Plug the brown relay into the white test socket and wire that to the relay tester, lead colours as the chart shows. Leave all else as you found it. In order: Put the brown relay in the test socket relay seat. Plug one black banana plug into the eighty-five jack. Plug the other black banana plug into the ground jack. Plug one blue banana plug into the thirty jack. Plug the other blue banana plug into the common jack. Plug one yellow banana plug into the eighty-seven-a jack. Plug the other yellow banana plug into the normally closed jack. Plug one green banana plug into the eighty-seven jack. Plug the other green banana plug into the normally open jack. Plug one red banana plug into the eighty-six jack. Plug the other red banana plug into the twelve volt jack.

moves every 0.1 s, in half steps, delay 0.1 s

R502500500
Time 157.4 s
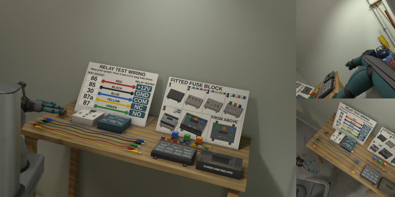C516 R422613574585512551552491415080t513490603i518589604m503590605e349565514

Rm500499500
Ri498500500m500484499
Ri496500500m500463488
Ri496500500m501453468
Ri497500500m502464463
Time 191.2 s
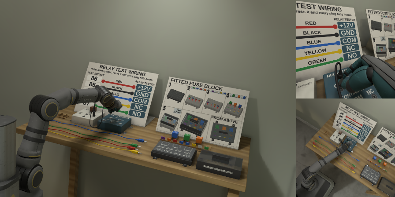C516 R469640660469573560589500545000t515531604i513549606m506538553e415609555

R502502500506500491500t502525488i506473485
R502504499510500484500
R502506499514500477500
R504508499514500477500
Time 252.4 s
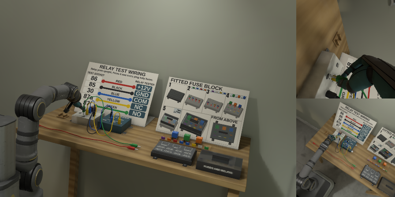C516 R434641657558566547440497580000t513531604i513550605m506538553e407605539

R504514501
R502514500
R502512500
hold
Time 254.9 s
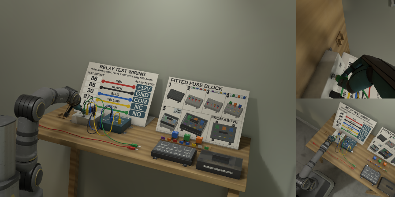C516 R434644656559565548440497580000t513532604i513550605m506538552e407605539

R502522500
R502530500
R504530501
R504526501t505522489i505476488
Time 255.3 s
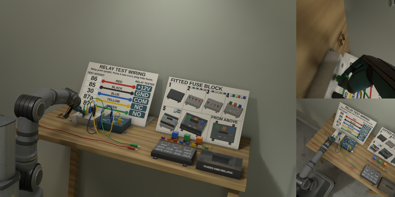C516 R434646656559565548440496580000t512532603i513550605m506538552e407605539

hold
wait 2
R503512503t503512496i502487495
R503508503t500500501i500499500
R503506503t500499500i500501500
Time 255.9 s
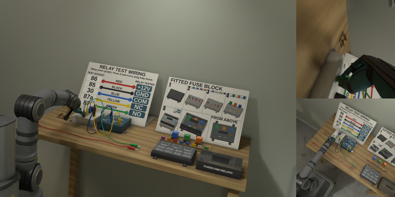C516 R434648656559565548439496579000t511532603i513551605m506538552e407605539

R502500500t501499500i500501500
R490482489t501499499i500502500
R475462477500502500500t501498500i500502500
R470430465500508502500t501491500i500507500m500499504
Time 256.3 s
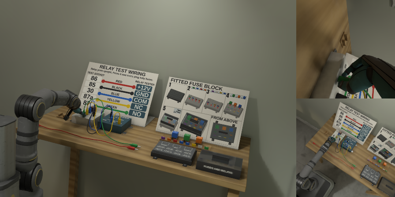C516 R434648656559566547439497580003t511530604i513553605m506538552e407605539

R475404459500516502500i500505500m500500505
R498384452498528501500t501494501i500503500m500500506
R525384444498536501500t501497501m500500505
R563412438498540501500m500500504
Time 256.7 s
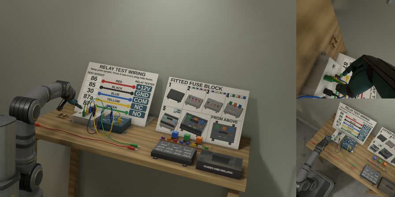C516 R430633649562566543446496584013t512522604i513558605m506537557e404605531

R597450434498538501500
R621484432498538501500m500500502
R629502432498536501500
R631508430500536502500
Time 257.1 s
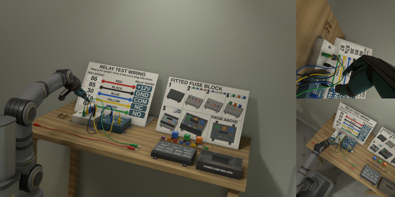C516 R444622637569567526467497594014t512520605i513558605m506537561e402606527

R633510431498534501500
R633512433498534501500
R632516435498534501500
R625532437498536501500
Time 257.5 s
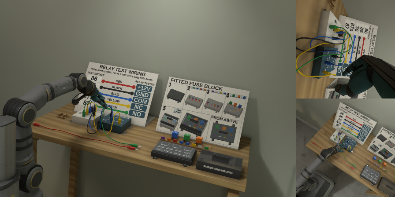C516 R467623625572568511487498599014t512520605i513558605m506537562e402606527

R615550438498536501500
R598574449498536501500
R581592457498534501500
R565606465498532501500
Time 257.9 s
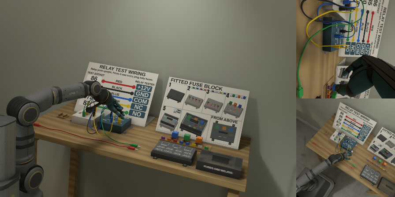C516 R487631614572569495508499600014t512520605i513558605m506537562e404605530

R554606468500530500500
R541592475500524500500
R529570483500518500500
R517540490
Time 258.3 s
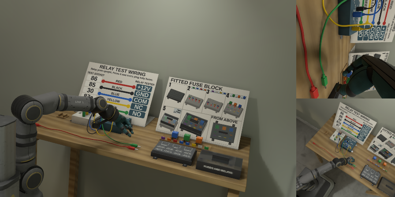C516 R498649607569570481526500596014t513520605i513558605m506537562e406605534

R507518496
hold
hold
hold
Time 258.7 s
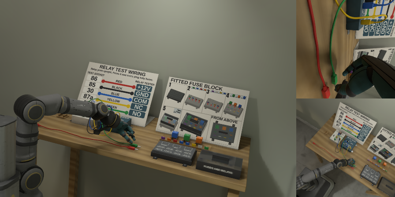C516 R500654606568570478530500595014t513520605i513558605m506537562e407605536

R506506501t500506500i500496500
R512514501
R515524500t500506500i500496500
R511528499t500505500i500496500
R506520500t500505500i500496500
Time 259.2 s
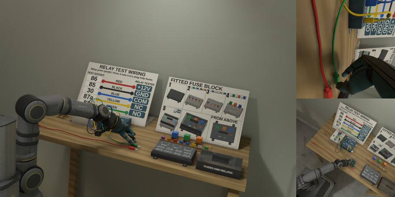C516 R501657606568570478531500595006t513526605i513554605m506537562e408605537

Rt500505500i500496500
R502502500t500505500i500495500
R500498500t501505498i501496499
R499480504503504503500t502515494i503486495m500500498
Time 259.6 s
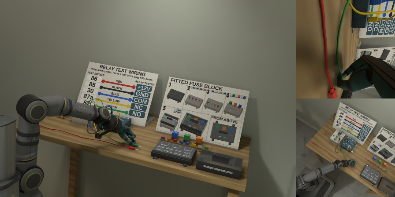C516 R502659606568570478530500595002t512530605i513551606m506537562e409605538

R496458507511508507500t503524489i504478489m500500497
R490434514523518514500t503526487i504475487
R482420520534526521500m500500497
R477410527543534527500t504525488
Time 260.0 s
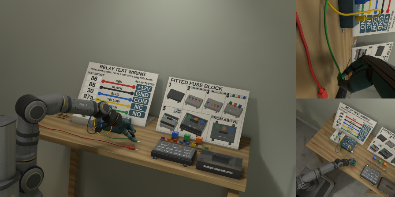C516 R500651607563575480537494593000t512532604i515550605m506537559e408605537

R476406531546536528500m500500497
R471412532548538529500t506525488
R468420535548538529500
R461432542548536529500t508525488m500500498
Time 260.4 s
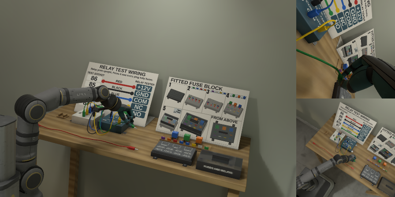C516 R495636613546588491558478578000t510532604i515550605m506537556e408605537

R453444548548536529500
R445456554548536529500
R438466558548538529500m500501498
R434474564550538529500
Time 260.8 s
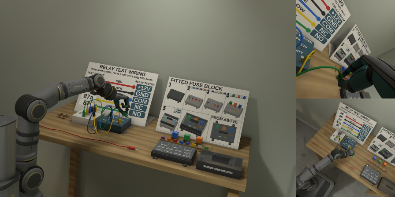C516 R486627621529595510578470555000t511532604i515550605m506537554e408605538

R432478565550538529500
R432480565550538529500
R432480565548536529500
R432484565548536529500
